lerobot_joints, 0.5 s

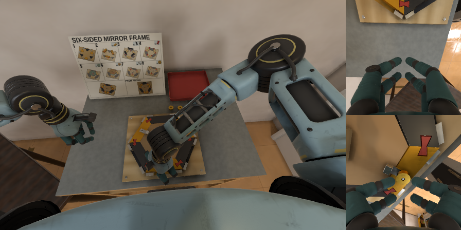R joints 94 7 -119 123 78 -55 -95, 226 38 41, -8 13 -99, -84 -55 0, 26, tips 18 -21 109, 19 21 109, -19 21 109, -19 -21 109. L joints 117 83 -124 135 -93 83 -128, 341 290 140, 0 0 -100, -100 -1 0, 7, tips 19 12 131, 19 -11 131, -19 -12 131, -19 11 131. Torso joints 752. Base. Head -5 58. Camera 122 -4 587, 53 -5 -85, -9 -100 0
{"right_j1.pos": 94.3, "right_j2.pos": 7.0, "right_j3.pos": -118.8, "right_j4.pos": 123.3, "right_j5.pos": 78.1, "right_j6.pos": -55.2, "right_j7.pos": -95.4, "right_grip.pos": 24, "right_thumb_x.pos": 18.4, "right_thumb_y.pos": -21.2, "right_thumb_z.pos": 109.0, "right_index_x.pos": 18.6, "right_index_y.pos": 21.4, "right_index_z.pos": 109.0, "right_middle_x.pos": -18.6, "right_middle_y.pos": 20.8, "right_middle_z.pos": 108.9, "right_ring_x.pos": -18.6, "right_ring_y.pos": -20.9, "right_ring_z.pos": 109.0, "left_j1.pos": 117.1, "left_j2.pos": 83.5, "left_j3.pos": -124.1, "left_j4.pos": 135.2, "left_j5.pos": -93.1, "left_j6.pos": 82.7, "left_j7.pos": -128.3, "left_grip.pos": 6, "left_thumb_x.pos": 18.6, "left_thumb_y.pos": 11.9, "left_thumb_z.pos": 131.3, "left_index_x.pos": 18.6, "left_index_y.pos": -11.2, "left_index_z.pos": 130.8, "left_middle_x.pos": -18.6, "left_middle_y.pos": -11.6, "left_middle_z.pos": 130.8, "left_ring_x.pos": -18.6, "left_ring_y.pos": 11.2, "left_ring_z.pos": 130.9, "t1.pos": 751.8, "forward.pos": 0.0, "left.pos": 0.0, "turn_left.pos": 0.0, "pan.pos": -5.1, "tilt.pos": 58.0}

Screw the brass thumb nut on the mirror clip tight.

{"right_j1.pos": 95.3, "right_j2.pos": 5.8, "right_j3.pos": -119.0, "right_j4.pos": 121.8, "right_j5.pos": 84.3, "right_j6.pos": -55.6, "right_j7.pos": -123.7, "right_grip.pos": 23, "right_thumb_x.pos": 18.4, "right_thumb_y.pos": -21.3, "right_thumb_z.pos": 109.1, "right_index_x.pos": 18.6, "right_index_y.pos": 21.5, "right_index_z.pos": 108.9, "right_middle_x.pos": -18.6, "right_middle_y.pos": 21.3, "right_middle_z.pos": 108.6, "right_ring_x.pos": -18.6, "right_ring_y.pos": -20.5, "right_ring_z.pos": 108.3, "left_j1.pos": 117.1, "left_j2.pos": 83.5, "left_j3.pos": -124.1, "left_j4.pos": 135.2, "left_j5.pos": -93.1, "left_j6.pos": 82.7, "left_j7.pos": -128.3, "left_grip.pos": 7, "left_thumb_x.pos": 18.6, "left_thumb_y.pos": 11.9, "left_thumb_z.pos": 131.4, "left_index_x.pos": 18.6, "left_index_y.pos": -11.6, "left_index_z.pos": 130.9, "left_middle_x.pos": -18.6, "left_middle_y.pos": -11.9, "left_middle_z.pos": 131.0, "left_ring_x.pos": -18.6, "left_ring_y.pos": 11.6, "left_ring_z.pos": 131.1, "t1.pos": 751.8, "forward.pos": 0.0, "left.pos": 0.1, "turn_left.pos": 0.0, "pan.pos": -5.0, "tilt.pos": 58.0}
